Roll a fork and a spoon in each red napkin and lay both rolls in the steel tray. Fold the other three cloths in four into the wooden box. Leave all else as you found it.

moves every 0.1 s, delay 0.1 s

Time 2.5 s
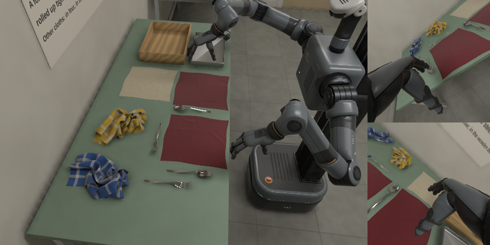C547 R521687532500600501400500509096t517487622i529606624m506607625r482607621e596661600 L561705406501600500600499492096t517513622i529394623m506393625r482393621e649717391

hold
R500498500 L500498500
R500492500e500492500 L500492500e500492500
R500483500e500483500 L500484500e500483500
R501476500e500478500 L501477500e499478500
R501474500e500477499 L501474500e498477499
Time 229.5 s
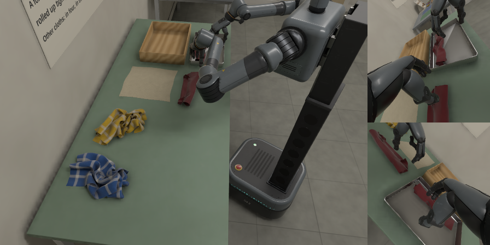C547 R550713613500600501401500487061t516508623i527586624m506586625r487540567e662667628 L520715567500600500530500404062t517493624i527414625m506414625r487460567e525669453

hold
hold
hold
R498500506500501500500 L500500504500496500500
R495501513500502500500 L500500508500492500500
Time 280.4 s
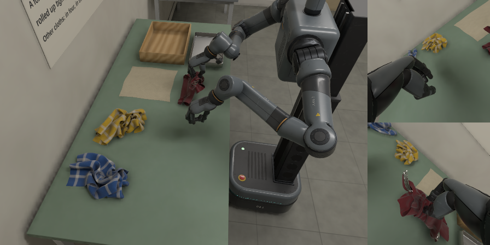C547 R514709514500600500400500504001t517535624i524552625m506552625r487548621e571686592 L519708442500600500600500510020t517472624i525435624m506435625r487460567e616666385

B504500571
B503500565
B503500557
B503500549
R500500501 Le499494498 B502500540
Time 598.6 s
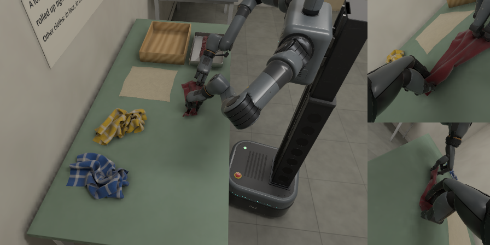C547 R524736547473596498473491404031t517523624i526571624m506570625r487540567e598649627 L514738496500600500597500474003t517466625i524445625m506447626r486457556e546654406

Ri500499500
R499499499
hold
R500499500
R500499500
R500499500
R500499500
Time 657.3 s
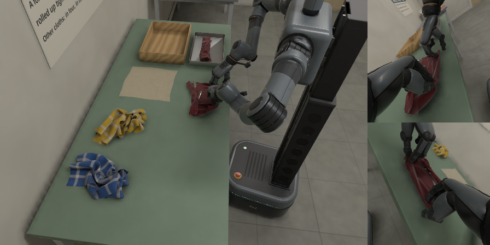C547 R549736539500600500408500460026t517525624i525568624m506568625r487540566e609663628 L540730500496599513530514406000t517462624i524448625m506452625r486458556e561643394

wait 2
R500494500t500499500i500501500m500501500
R499488501
R498481501
R497478501
R492480503e494484503
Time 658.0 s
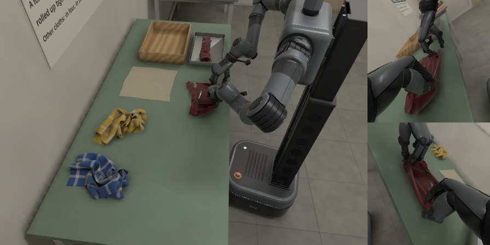C547 R548730539500600500408500460028t517525624i526569624m506569625r487540566e608658629 L540730500496599513530514406000t517462624i524448625m506452625r486458556e561643394

R485486505500501500500e492485502
R479491506
R476494507500502500500
R475496507
R475496507500501500500
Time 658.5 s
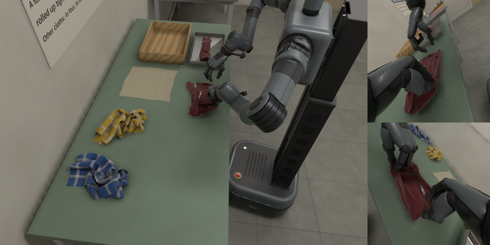C547 R538724542500600500407500462028t517525624i526569624m506569625r487540566e603653629 L540731500496599513530514406000t517462624i524448625m506452625r486458556e561643394

R474496507500502500500
R474496507
R475497507500501500500
R475499507500502500500e488493496
R475501505500503500500
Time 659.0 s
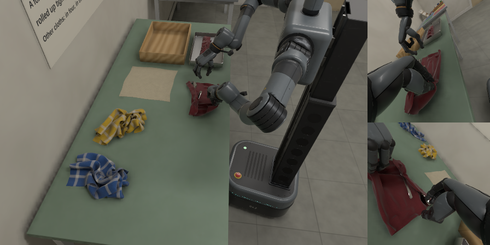C547 R526723546500600500407500464028t517525624i526569624m506569625r487540566e599651627 L540730500496599513530514406000t517462624i524448625m506452625r486458556e561643394

R475504505500503500500
R475507504500503501500
R475508504500503501500
R475508504500503501500
R475507504500503500500
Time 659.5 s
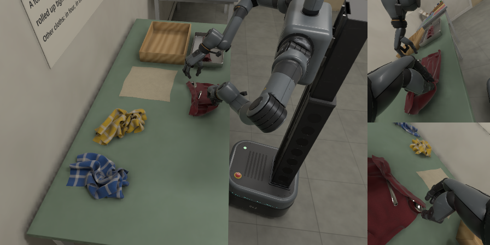C547 R510726549500600500405500470028t517525624i526569624m506569625r487540566e590653622 L540730500496599513530514406000t517462624i524448625m506452625r486458556e561643394

R480505503500503500500
R486503502
R493502501500501501500
hold
hold
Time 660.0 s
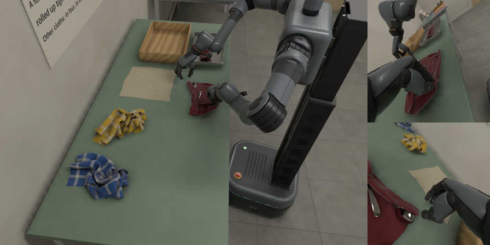C547 R502728550500600500404500473028t517525624i526569624m506569625r487540566e587654619 L540731500496599513530514406000t517462624i524448625m506452625r486458556e561643394

R501500500
hold
hold
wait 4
R502500502500502500500t500504500i500497500m500496500
R504501505500505500500t500510500i499492500m500490500
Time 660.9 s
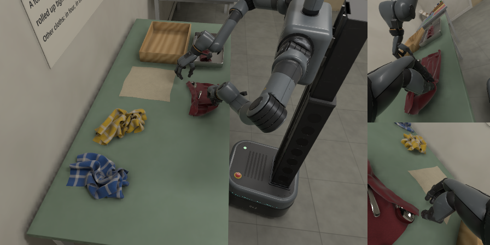C547 R503728550500600500403500474026t517525624i525568624m506568625r487540566e587654619 L540731500496599513530514406000t517462624i524448625m506452625r486458556e561643394

R506501507500508500500t500504499i500497500m500498499
R507502509500510500500t501514496i499494498m500493497r500500498
R508502510500511500500t500503500i500496500m500495500r500500501e507502504
R508502510500511500500t500500501i500497501m500497501r500500501
R508504508500510500500t499498502i500498501m500498501
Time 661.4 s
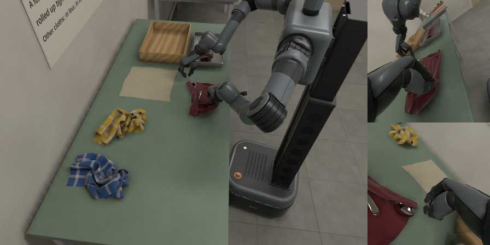C547 R507729555499600500400499492008t517535623i525560625m506559624r487540567e591656621 L540730500496599513530514406000t517462624i524448625m506452625r486458556e561643394

R508506506500510500500t500505499i500497499m500497499r500500499
R507507504500511500500t502519493i499491496m500490495r500500497
R507509502500511500500t500503499i500498499m500499499r500500499
R507511501500511500500t501506498i500497499m500498499r500500499
R507511500500510500500t500498501i500500501m500502502r500500497
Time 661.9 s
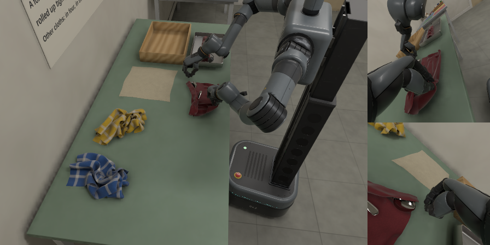C547 R511733557499600499401499513000t517543621i524556623m506554622r487540565e593662620 L540730500496599513530514406000t517462624i524448625m506452625r486458556e561643394

R506509500500508500500m500501501
R504506500500506500500t499493502i500502501m500503502r500500503
R502504499
Rt500495502m500502501
hold
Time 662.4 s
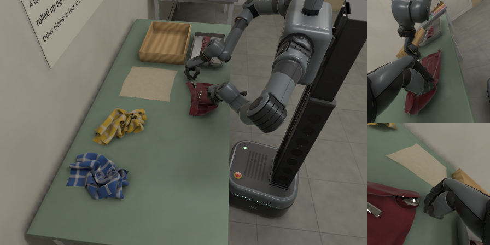C547 R512736557499600499402499522003t516537623i524557624m506557624r487540566e594665619 L540730500496599513530514406000t517462624i524448625m506452625r486458556e561643394

hold
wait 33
R502500500
R503500499
R505500498
R506500497
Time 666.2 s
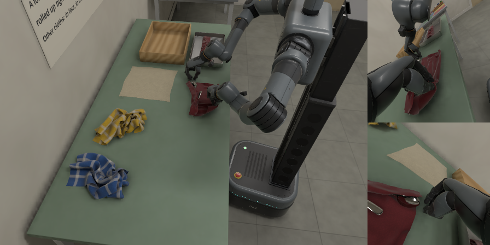C547 R513736556499600499402499521005t517536624i524558624m506557625r487540567e594665619 L540730500496599513530514406000t517462624i524448625m506452625r486458556e561643394

R505501496
R504501495e496499498
R503500494
R501499493500501500500
R501500493
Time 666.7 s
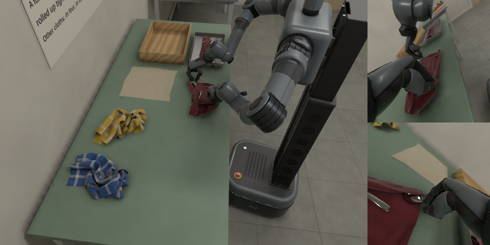C547 R515736553499600500402499522005t517536624i524558624m506557625r487540567e593666619 L540731500496599513530514406000t517462624i524448625m506452625r486458556e561643394

R501500493
R501500493
R501500492
R501500493
R501500493
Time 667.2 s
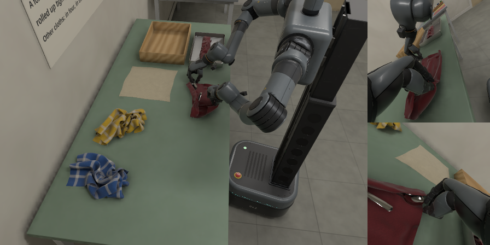C547 R516737549499600500402499522005t517536624i524558624m506557625r487540567e592667617 L540730500496599513530514406000t517462624i524448625m506452625r486458556e561643394

R500500493
R500500493
R501500494
R501500496
hold
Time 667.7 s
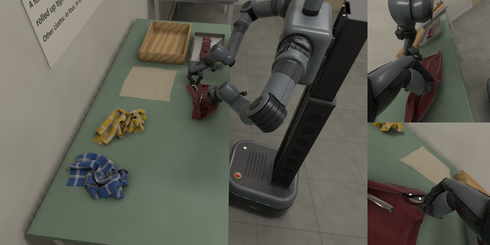C547 R516737546499600500403499522005t517536624i524558624m506557625r487540567e590669615 L540731500496599513530514406000t517462624i524448625m506452625r486458556e561643394

R500500499
hold
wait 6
R501496502t500495500i500505500m500505500
R502492505500499500500t500490500i501510500m500511500
R505488505500495500500
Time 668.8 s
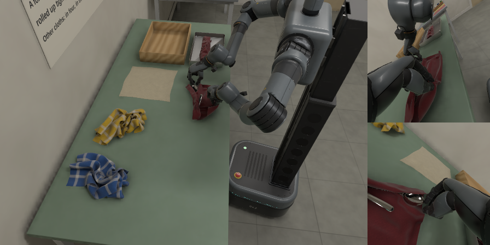C547 R516736546499600500402499522007t517535624i525559624m506559625r487540567e591668615 L540731500496599513530514406000t517462624i524448625m506452625r486458556e561643394

R508485504500491500500
R512484502500488500500
R514485500500486500500e510482514
R516489498500488500500e508484511
R517494496500490499500e508491508
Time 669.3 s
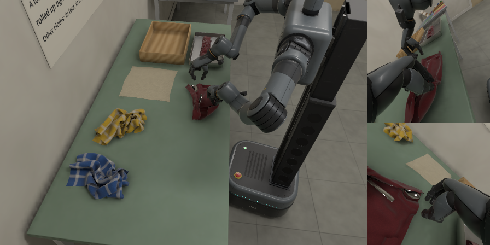C547 R522728548499600500400499502025t517526624i525568624m506568625r487540567e596660623 L540730500496599513530514406000t517462624i524448625m506452625r486458556e561643394

R519499494500492499500e509497506
R520500493500494500500e508499504
R520501493500494500500
R520502492500494500500
R520501492500494500500
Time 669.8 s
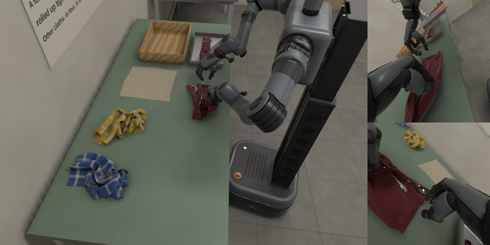C547 R533727544499600500401499489025t517526624i525568624m506568625r487540567e601659625 L540730500496599513530514406000t517462624i524448625m506452625r486458556e561643394

R520501493500494500500
R519502493500494499500
R519503492500495499500
R518506492500495500500
R516508493500495500500e504504500
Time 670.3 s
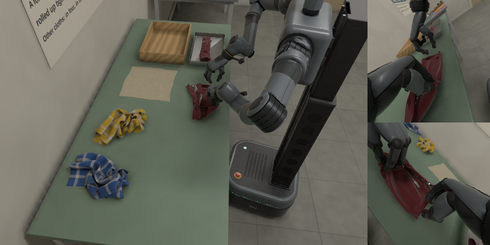C547 R542728541500600500402500479025t517526624i525568624m506568625r487540567e604660627 L540730500496599513530514406000t517462624i524448625m506452625r486458556e561643394

R512508494500496500500e502503500
R508507496e501503499
R504504498e501503499
R501501499
hold
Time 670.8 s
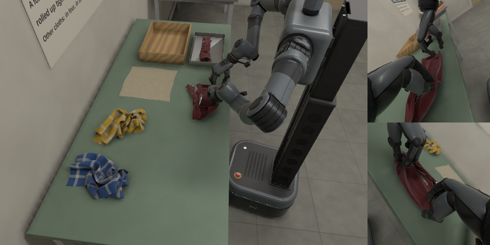C547 R548732538500600500403499474025t517526624i525568624m506568625r487540567e605662626 L540730500496599513530514406000t517462624i524448625m506452625r486458556e561643394

R500500500
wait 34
R500502499500501500500
R501503498500503500500
R501505497500505500500
R501506496500506500500
